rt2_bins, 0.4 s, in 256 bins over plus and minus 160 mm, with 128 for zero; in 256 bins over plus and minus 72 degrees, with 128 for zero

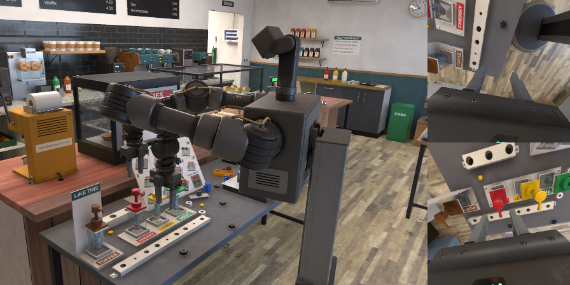R 648 -31 294, 0 0 -100, -26 -97 0, 46. L 418 121 274, 0 0 -100, -98 21 0, 53. Base. Camera -165 1132 856, 36 -89 -29, -92 -38 3

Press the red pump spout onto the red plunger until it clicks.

1 128 128 128 128 128 128 147 128 128 128 128 128 128 132 128 128 128
